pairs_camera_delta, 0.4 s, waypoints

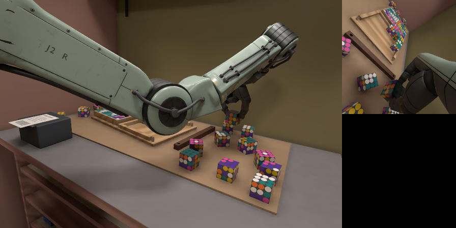R 214 -6 697, 21 84 50, -70 -23 68, 21, tips 19 29 148, 20 82 150, 8 54 75, -13 52 68. Base. Camera 296, 4 -96 -28

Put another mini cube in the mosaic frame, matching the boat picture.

position x=+0 y=+0 z=-1 rotation rx=+0.1 ry=-0.1 rz=+0.0 grip=-15 thumb thumb_x=+1 thumb_y=+14 thumb_z=-3 index index_x=+1 index_y=-12 index_z=-3 middle middle_x=+0 middle_y=+0 middle_z=+0 ring ring_x=+0 ring_y=+0 ring_z=+0 | base forward=+0 left=+0 turn_left=+0.0
